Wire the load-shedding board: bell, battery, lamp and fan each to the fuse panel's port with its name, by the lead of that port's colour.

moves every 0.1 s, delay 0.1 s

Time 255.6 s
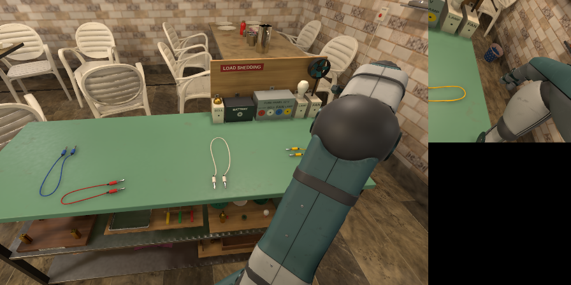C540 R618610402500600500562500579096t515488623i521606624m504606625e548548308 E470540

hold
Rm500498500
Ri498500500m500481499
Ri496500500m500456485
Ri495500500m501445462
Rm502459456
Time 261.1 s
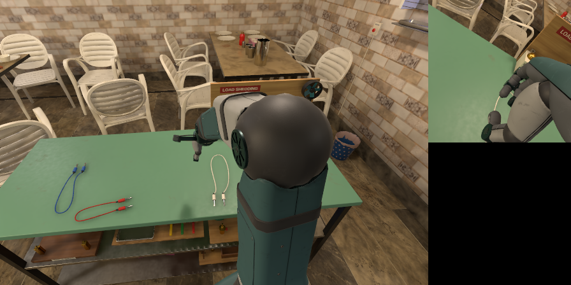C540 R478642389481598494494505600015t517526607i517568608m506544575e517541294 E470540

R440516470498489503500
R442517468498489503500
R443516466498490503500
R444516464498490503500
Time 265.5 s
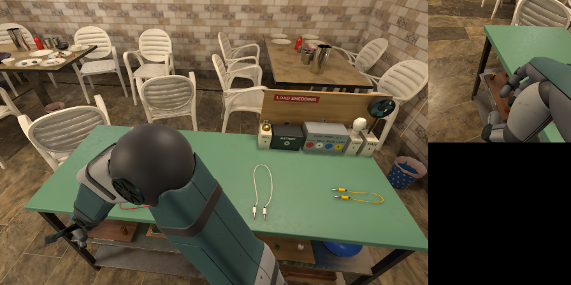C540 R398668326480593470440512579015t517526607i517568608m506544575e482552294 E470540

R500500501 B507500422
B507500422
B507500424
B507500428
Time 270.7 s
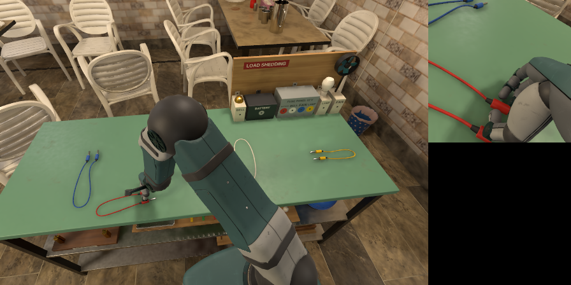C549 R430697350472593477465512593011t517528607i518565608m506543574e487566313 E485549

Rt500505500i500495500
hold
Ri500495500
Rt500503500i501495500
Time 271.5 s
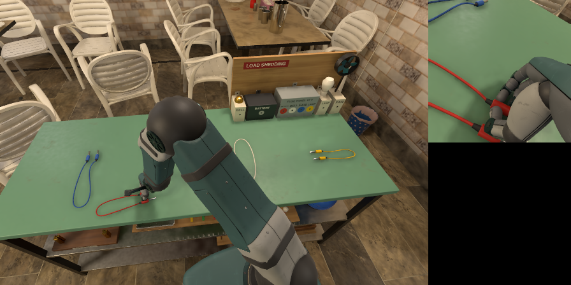C549 R430697350472593477465513593002t518533607i519557608m506543574e486566313 E485549

Rm500500497
Rt500503499i500497499m500500497
Rm500500497
Rm500500497
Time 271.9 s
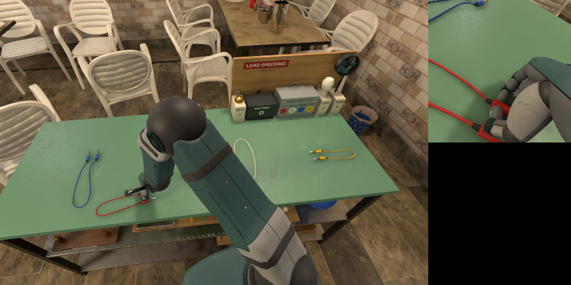C549 R430697350472593477465513593002t518533606i518557608m506544571e486566313 E485549

Rm500500497
Rm500500497
R499502503502496498500t499501500i500498499
R498503506504491495500t499500500m500501500
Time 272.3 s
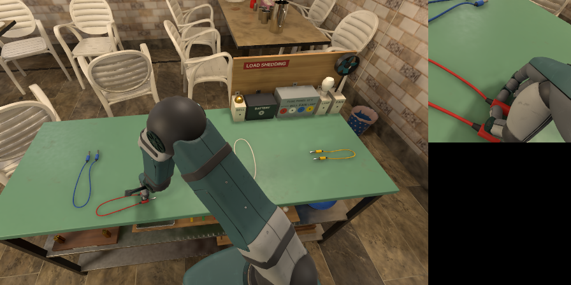C549 R430697350472593477465513593002t518534606i518557608m507544568e486566313 E485549

R496503509506487492500m500500501
R496502510507483490500m500500502
R495502511508481490500i500499500m500500502
R495502510509481491500t499500500m500500502
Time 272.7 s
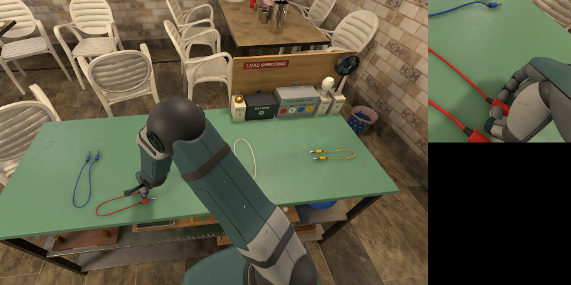C549 R429697353485597480450510586002t518533606i519557607m507544568e486567314 E485549

R496502509509481491500m500500502
R496501508509480492500
R496501507510480493500
R497501506511480493500m500500501
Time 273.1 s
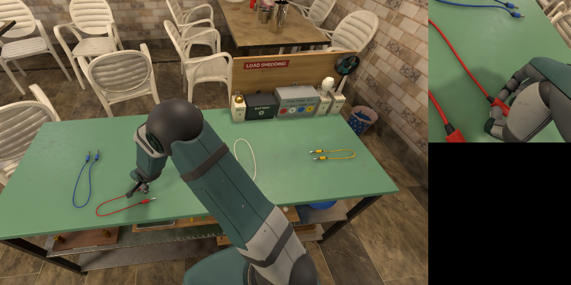C549 R428698358503600493427507568003t518533606i518557608m507544570e485568314 E485549

R497501506511481494500
R497502505512481494500
R498502504513481495500
R498502504514481496500
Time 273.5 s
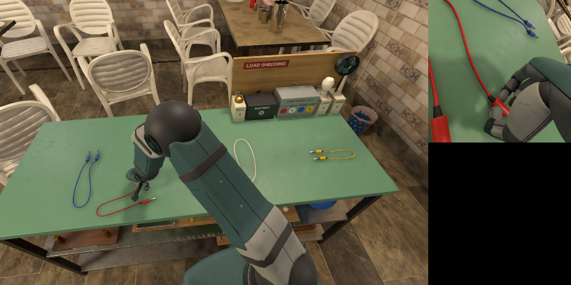C549 R427698360511599512411504546003t518533606i518557608m507544571e484569314 E485549

R499502503514482496500
R499502502515483497500
R500502502516484498500
R501502501517484499500
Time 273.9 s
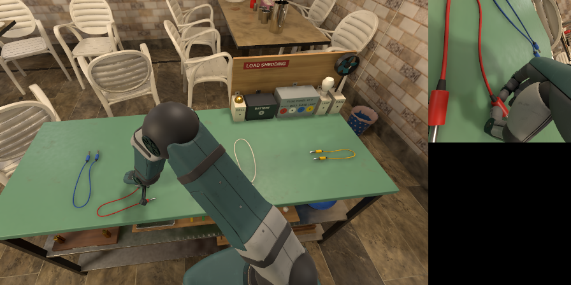C549 R426697362510594532403501526003t518533606i518557607m507544571e483569314 E485549

R501502500518485499500
R501502500518486500500
R501503500517489501500
R500503500514491502500
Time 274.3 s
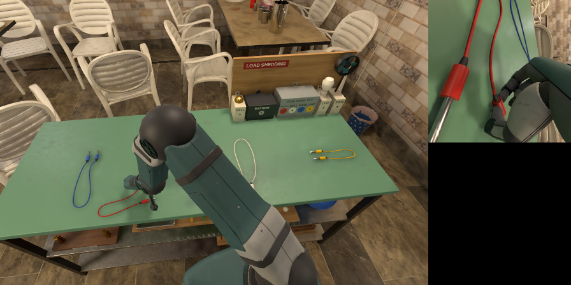C549 R426697363499581558400498502003t517533606i518558608m507544571e481572314 E485549

R501502501509495501500
R501502501504498500500
hold
hold
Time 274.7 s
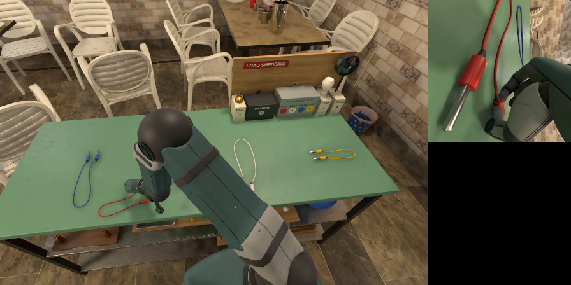C549 R425697363494574567400496496003t517533606i518558608m507544571e480573314 E485549

Rt500501500i500497499m500500501
R500503501t501505498i501493497m500500499
Rt501510496i502489494m500500497
R501502501t502512494i503487492
R501498501m500500497
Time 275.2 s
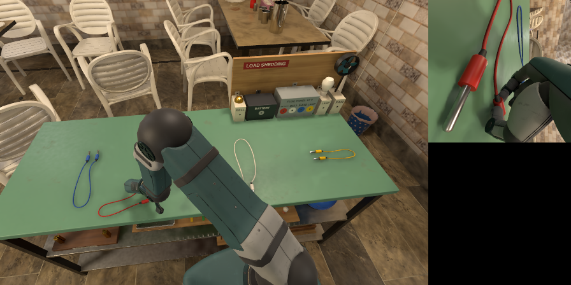C549 R425697363494574567400496496003t517533606i518558608m507544570e480573314 E485549

R502493502m500500497
R504484503t501510495i502489494m500500497
R508478505501501499500t500506497i501492496m500500497
R520477511502501496500t500505498i501494497m500500497
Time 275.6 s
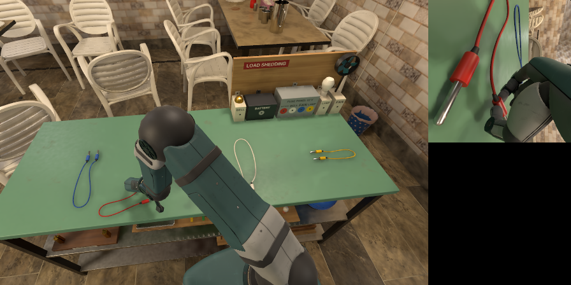C549 R426693363495574567400496496002t518534606i518557608m507544566e482570313 E485549

R533481517503501492500m500501498
R542485522504502490500
R546489524504502489500m500501499
R548492525503502489500t500506497i501492496
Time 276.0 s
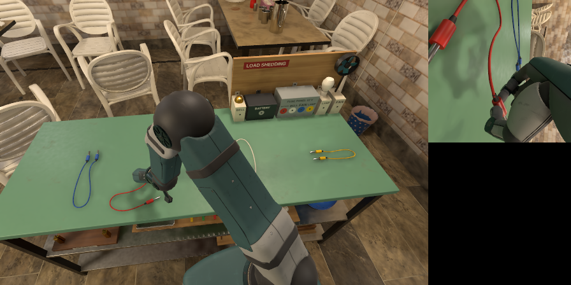C549 R441685371504571570400508498003t518534606i518557608m507545563e493561313 E485549

R549493525503502489500t501507496i502491495
R550493526502502489500t501509495i502490494
R549493526502502489500t501510495i503489493
R549494526501502489500t501511494i503488492
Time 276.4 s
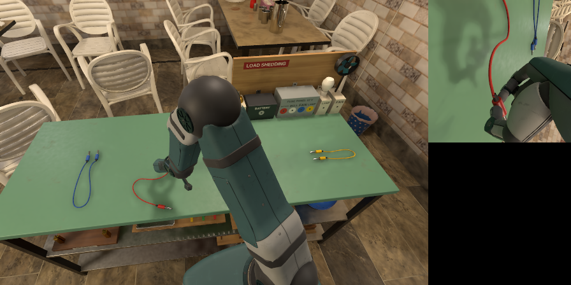C549 R461681381517566573403524502003t518534606i519557608m507545562e503557316 E485549

R550494526500502489500t501512494i501487492
R550495527500502489500
R550495526500502489500t502511495
R550495526499502489500
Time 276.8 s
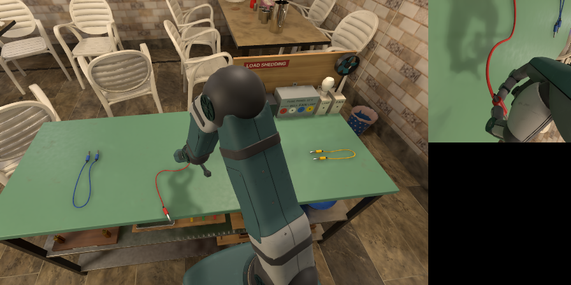C549 R479679391528562573407537504002t517534606i520557608m507545562e510555318 E485549

R551496526499502490500
R551497526498502490500
R550497526498501490500
R550497526497500490500
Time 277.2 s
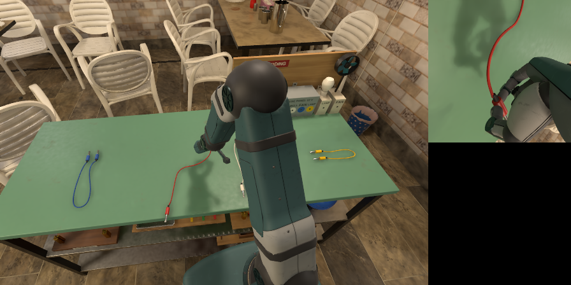C549 R500677401539559571414551505002t518534606i519557608m507545562e518555321 E485549

R551498526497500491500
R551499526496500491500
R551500525496500492500
R551500525496499492500
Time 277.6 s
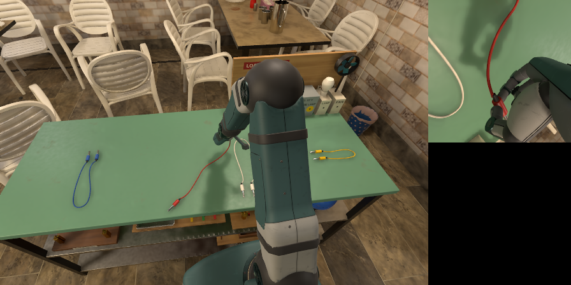C549 R523676414548556568423564502002t518534606i519557608m507545562e528558327 E485549

R551500525496499492500t502510495i502489493
R550500525495498493500t502511495i502488492
R549501525495498493500i501487492
R543506526496498495500t502510496i500488493
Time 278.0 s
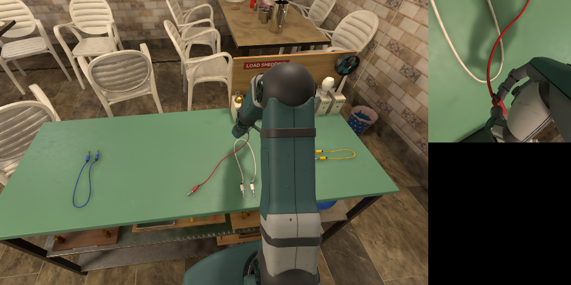C549 R541676423552555566429571496002t518534606i521557608m507545562e534562332 E485549

R535512528497499496500t502509496i500489493
R522516526t501507496i500491494
R511517523t500504498i501494497
R505514517t500506497i501493496
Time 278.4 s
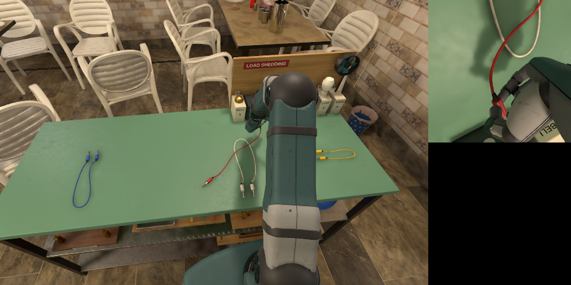C549 R556681434554555564434574491003t519534607i518557608m507545562e540571340 E485549

R502510511500500500500t500505498i501494497
R500504505
hold
R500500500
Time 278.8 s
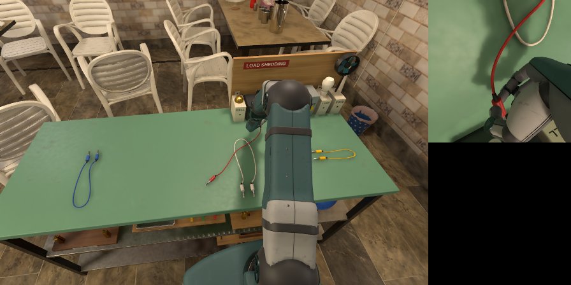C549 R557685440554555564434575491003t519533607i518557608m507545562e541577344 E485549

hold
R501500501
R505500505497500500500
R511500510494500499500
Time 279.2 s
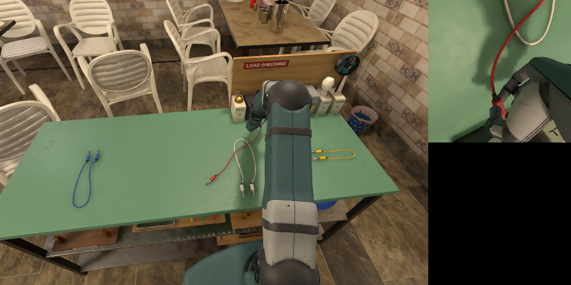C549 R557685440554555563434575491003t519533607i518557608m507545562e541578344 E485549

R516501516492499499500
R517500518491499500500
R512500515494500500500i502493496
R505500511i501494496
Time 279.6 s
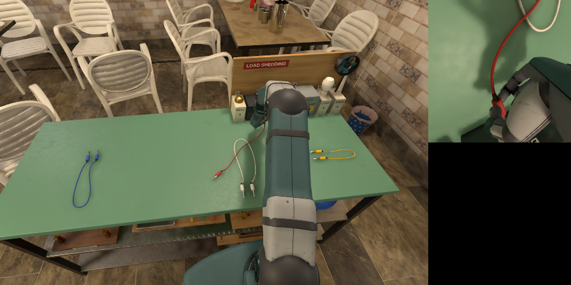C549 R564686446554562557435573482003t519533607i518557608m507545562e544586348 E485549

R501499508
R499499506
R499500505
R499500505
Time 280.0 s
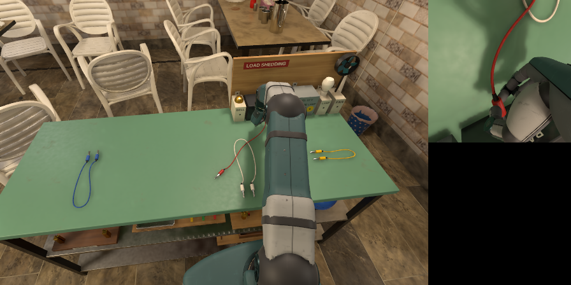C549 R564686450554563556435573481003t519533607i518557608m507545562e544590350 E485549

R499499507500500500500
R499500508
R499500506
hold
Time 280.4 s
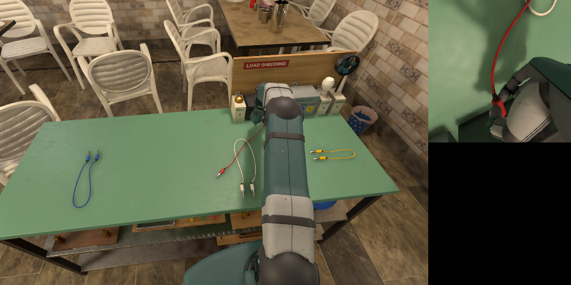C549 R564686453554563556434573481003t519533607i518557608m507545562e544594351 E485549

R500500500
hold
hold
hold
R500499501t500508496i502491495m500500501
